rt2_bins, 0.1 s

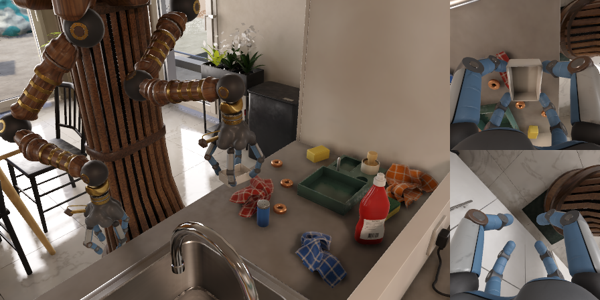R 278 -436 779, 0 0 -100, 0 100 0, 70, tips 0 -45 179, 45 0 179, 0 45 179, -45 0 179. L 608 -147 1035, 2 4 -100, -89 -45 -3, 87, tips 0 54 178, 55 -1 178, 2 -53 178, -54 2 178. Base. Camera 1223 -991 1686, -54 69 -48, 80 60 -3

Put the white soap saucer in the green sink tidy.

0 128 128 128 128 128 128 164 128 128 128 128 128 128 128 128 128 128 128 128 136 143 128 127 127 130 162 128 128 128 128 128 128 128 128 128 128 128 128 128 128 128
